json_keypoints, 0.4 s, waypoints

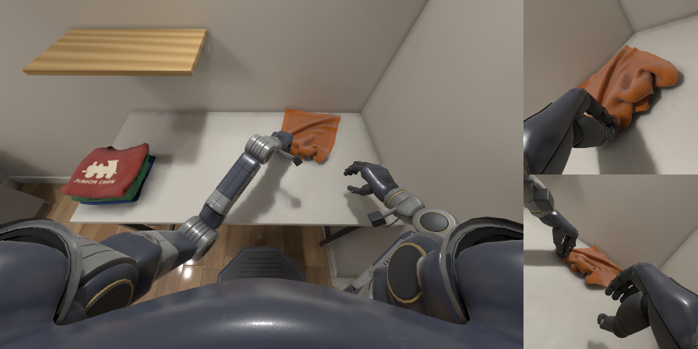R 361 -284 91, 40 20 -90, 90 12 43, 31, tips 15 24 125, 21 69 125, 4 69 125, -12 70 122, -28 72 109. L 527 -99 21, 16 -17 -97, -85 48 -22, 0, tips 12 -44 125, 20 -48 125, 4 -59 126, -13 -48 122, -27 -49 109. Base. Head 0 60. Camera 98 -1 585, 50 0 -87, 0 -100 0
{"right": {"points": [313.4, -307.3, 198.8, 338.4, -286.5, 80.6, 383.9, -280.5, 102.1], "thumb": [14.8, 23.8, 124.9], "index": [20.6, 69.4, 125.2], "middle": [4.0, 69.4, 125.2], "ring": [-12.4, 70.0, 121.7], "little": [-27.7, 71.6, 109.1]}, "left": {"points": [507.6, -78.8, 137.4, 518.7, -93.8, 18.5, 535.7, -103.4, 22.9], "thumb": [11.8, -44.2, 124.7], "index": [20.1, -47.8, 124.8], "middle": [4.0, -58.7, 126.3], "ring": [-12.8, -47.9, 121.8], "little": [-27.1, -49.4, 109.4]}, "base": [0.0, 0.0, 0.000], "head": [-0.001, 1.046]}

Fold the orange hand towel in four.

{"right": {"points": [313.7, -307.4, 198.7, 338.7, -286.7, 80.4, 384.2, -280.7, 102.0], "thumb": [15.0, 23.7, 125.0], "index": [21.2, 69.7, 124.7], "ring": [-12.2, 69.4, 121.6], "little": [-27.4, 72.0, 109.6]}, "left": {"points": [478.8, -22.9, 135.1, 487.8, -36.3, 15.7, 505.1, -45.4, 19.7], "thumb": [18.7, -74.5, 110.6], "index": [19.4, -32.0, 117.2], "middle": [4.8, -45.8, 121.3], "ring": [-12.6, -47.5, 121.5], "little": [-27.1, -49.3, 109.4]}, "head": [-0.003, 1.044]}
